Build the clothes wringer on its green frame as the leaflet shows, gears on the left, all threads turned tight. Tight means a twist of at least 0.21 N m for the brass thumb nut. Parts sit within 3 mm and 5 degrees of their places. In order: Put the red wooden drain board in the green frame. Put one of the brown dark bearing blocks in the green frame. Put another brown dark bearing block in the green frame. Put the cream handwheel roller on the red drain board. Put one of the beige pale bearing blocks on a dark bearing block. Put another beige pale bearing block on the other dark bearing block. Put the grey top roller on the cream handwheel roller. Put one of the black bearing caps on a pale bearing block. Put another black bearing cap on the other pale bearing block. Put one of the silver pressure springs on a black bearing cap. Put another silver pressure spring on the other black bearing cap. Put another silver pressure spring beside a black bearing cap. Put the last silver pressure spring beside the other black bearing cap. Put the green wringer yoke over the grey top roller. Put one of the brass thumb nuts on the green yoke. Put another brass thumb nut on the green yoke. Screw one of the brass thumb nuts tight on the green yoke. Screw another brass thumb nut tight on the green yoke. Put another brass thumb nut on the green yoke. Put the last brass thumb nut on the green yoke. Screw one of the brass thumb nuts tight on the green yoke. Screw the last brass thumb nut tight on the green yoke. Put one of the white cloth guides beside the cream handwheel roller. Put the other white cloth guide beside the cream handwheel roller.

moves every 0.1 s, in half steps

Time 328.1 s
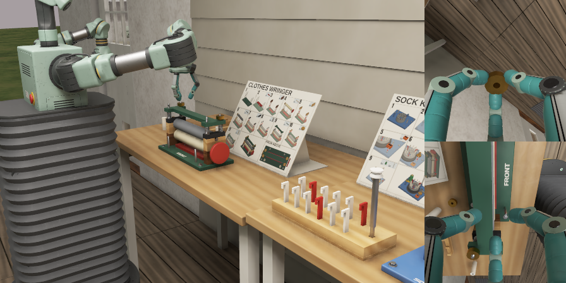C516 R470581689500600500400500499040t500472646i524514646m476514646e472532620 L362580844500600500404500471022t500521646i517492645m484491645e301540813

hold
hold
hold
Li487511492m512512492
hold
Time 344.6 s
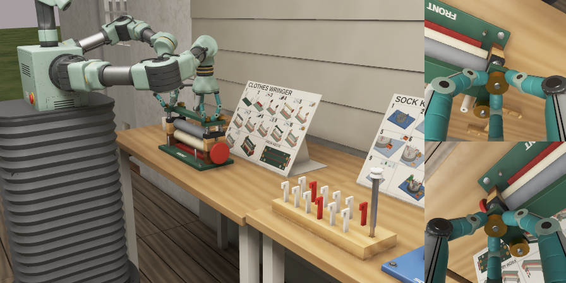C516 R492594649500600501563500577025t500480646i518509646m481509646e462546587 L454594713500600500401500511024t500523645i516491645m483491646e406519762

Rt500497500i502501500m498501500 Lt500502500i503499500m498498500
Rt500497500i502502500m497502500 Lt500502499i503499499m498498499
R497498501t500494500i505504500m495504500
Rt500494500i506505500 Lt500501500
Ri504504500 Li503498501m498499501
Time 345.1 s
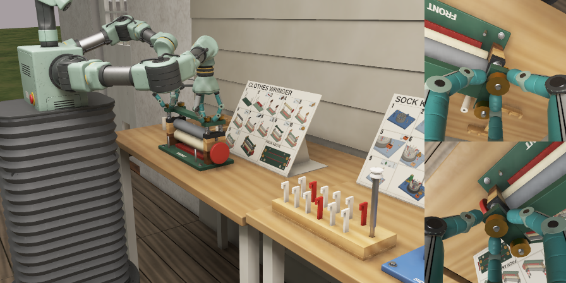C516 R492594649500600501563500577038t500473646i524513646m476513646e462546587 L454594713500600500401500511030t500525644i519490644m481489645e406519762

Rt500498501 Lt500501501i504497501m496498501
R496496500500498500500 L495498502500496500500t500502502i504497502m496497502
R497496501500462500500i500500501 L496496500500460500500i503498501m496497501
R497494501500414500500 L496494500498414499500t500502501i502498501
R497492501498372499500 L497492501498372499500
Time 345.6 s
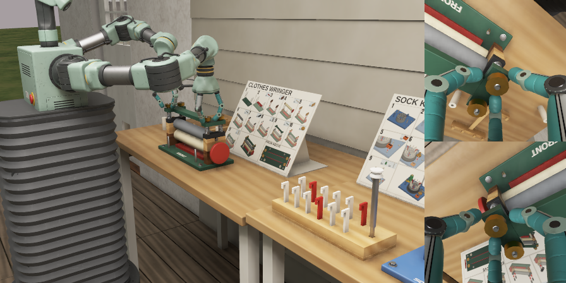C516 R492594649500600501540500592041t500472647i525514647m475514646e462545587 L454594713500600500401500483039t500528646i524486646m476486646e406519763

R497492501499354497500 L496492503498354499500
R497494501501350498500 L495494502500350500500
R497496501500350500500 L495494502500348500500i501500500
R497496501500350500500 L496496500500348500500
R499496502500350500500 L496496500500348500500
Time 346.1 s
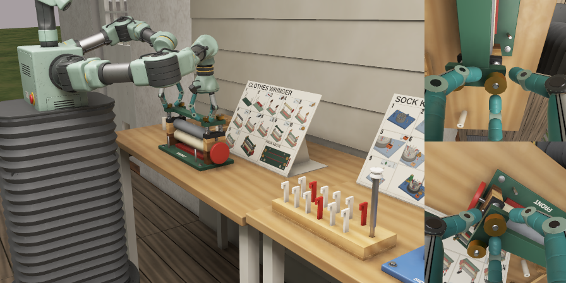C516 R492593649500600500439500579041t500472647i525514647m475514646e462542587 L454593713500600500468500405041t500528646i525486646m475486646e405520763

R499496502500348500500 L496498500500348500500
R499496502500348500500e500480504 L496498500501348498500
R497498501500348500500 L497498501501348498500
R496496500501350498500 L497498501501348498500
R496496500501350498500 L497498501500348500500
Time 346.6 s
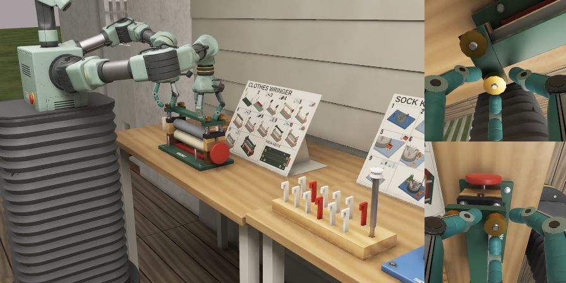C516 R493593650500600500402500482041t500472647i525514647m475514646e461539587 L454593713500600500570500428041t500528646i525486646m475486646e406522764

R498496499501350498500 L496498500500348500500
R498498499500348500500 L496498500500348500500
R497496501500348500500 L497498501501348498500e504520505
R497496501500348500500 L497498501501348498500
R496496500500350500500 L497498501500348500500
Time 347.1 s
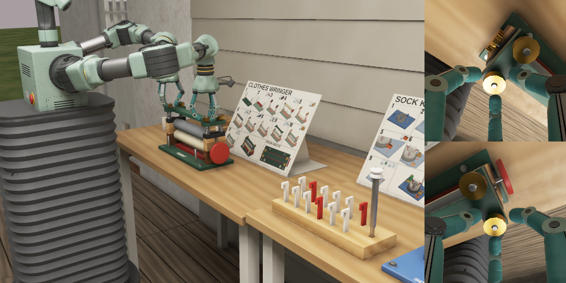C516 R493593649500600500460500408041t500472647i525514647m475514646e461536587 L454593713500600500598500518041t500528646i525486646m475486646e406524765

R496498500500350500500e501482507 L496496500500348500500
R497498501500350500500 L496496500500348500500
R497496501500348500500 L497498501501348498500
R497496501500348500500 L497498501501348498500
R497498501500348500500 L497498501501348498500
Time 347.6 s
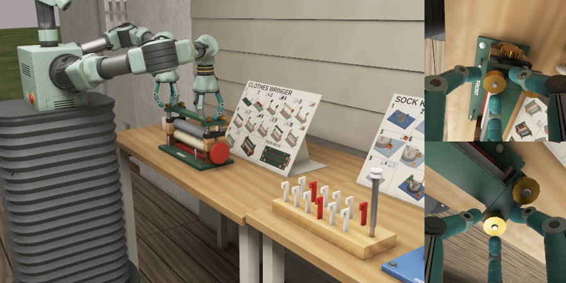C516 R493593649500600500571500429041t500472647i525514647m475514646e460533587 L454593713500600500518500598041t500528646i525486646m475486646e407528766

R497498501502350501500 L496500500500348500500
R497502501500350500500 L496502500498348499500
R497502501500352500500t500503500i497498500m502500501 L497504501498350499500t500498500i498501500m502501500
R497502501500388500500t500505500i495497500m509495501 L497504501498386499500t500490500i491505500m509505500
R496500500500434500500t500505500 L497502501500434500500t500494498i492504497m508505497
